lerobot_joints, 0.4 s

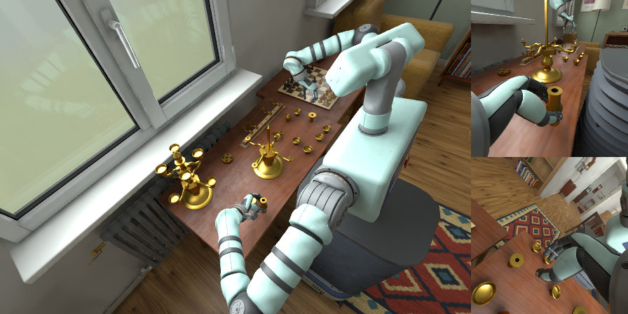R joints 94 80 -95 100 -103 124 -8, 408 -345 164, 0 0 -100, -100 0 0, 26, tips 13 20 105, 20 59 105, 6 59 105. L joints -2 79 -19 126 133 -52 -8, 281 222 75, -49 -50 -71, -72 70 0, 24, tips 13 -21 104, 20 -56 105, 4 -59 105. Torso joints 198. Base. Camera 37 536 909, 46 -41 -79, -76 -64 -11
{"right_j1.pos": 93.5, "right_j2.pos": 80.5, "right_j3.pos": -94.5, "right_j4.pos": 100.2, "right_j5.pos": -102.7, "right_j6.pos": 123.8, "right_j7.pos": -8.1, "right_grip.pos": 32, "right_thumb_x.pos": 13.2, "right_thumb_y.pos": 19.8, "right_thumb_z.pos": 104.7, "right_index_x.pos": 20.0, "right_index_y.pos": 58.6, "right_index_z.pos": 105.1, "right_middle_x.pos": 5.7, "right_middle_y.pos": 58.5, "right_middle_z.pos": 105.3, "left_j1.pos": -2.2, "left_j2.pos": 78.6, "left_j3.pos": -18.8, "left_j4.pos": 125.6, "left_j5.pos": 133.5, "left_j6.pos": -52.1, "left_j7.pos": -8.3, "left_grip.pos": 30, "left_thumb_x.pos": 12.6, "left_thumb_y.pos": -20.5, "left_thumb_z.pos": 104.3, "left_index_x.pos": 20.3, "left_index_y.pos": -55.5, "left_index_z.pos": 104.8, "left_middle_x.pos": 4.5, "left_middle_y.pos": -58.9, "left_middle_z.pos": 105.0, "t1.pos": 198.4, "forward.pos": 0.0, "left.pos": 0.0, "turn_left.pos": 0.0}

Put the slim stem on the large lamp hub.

{"right_j1.pos": 93.5, "right_j2.pos": 80.5, "right_j3.pos": -94.5, "right_j4.pos": 100.2, "right_j5.pos": -102.7, "right_j6.pos": 123.8, "right_j7.pos": -8.1, "right_grip.pos": 33, "right_thumb_x.pos": 13.1, "right_thumb_y.pos": 19.4, "right_thumb_z.pos": 104.5, "right_index_x.pos": 20.0, "right_index_y.pos": 58.8, "right_index_z.pos": 105.1, "right_middle_x.pos": 5.7, "right_middle_y.pos": 58.8, "right_middle_z.pos": 105.0, "left_j1.pos": 12.2, "left_j2.pos": 80.6, "left_j3.pos": -21.8, "left_j4.pos": 129.8, "left_j5.pos": 131.4, "left_j6.pos": -50.4, "left_j7.pos": 6.4, "left_grip.pos": 12, "left_thumb_x.pos": 14.0, "left_thumb_y.pos": -32.6, "left_thumb_z.pos": 100.7, "left_index_x.pos": 18.8, "left_index_y.pos": -50.0, "left_index_z.pos": 103.2, "left_middle_x.pos": 4.6, "left_middle_y.pos": -52.3, "left_middle_z.pos": 102.9, "t1.pos": 198.5, "forward.pos": 0.1, "left.pos": 0.0, "turn_left.pos": 0.0}
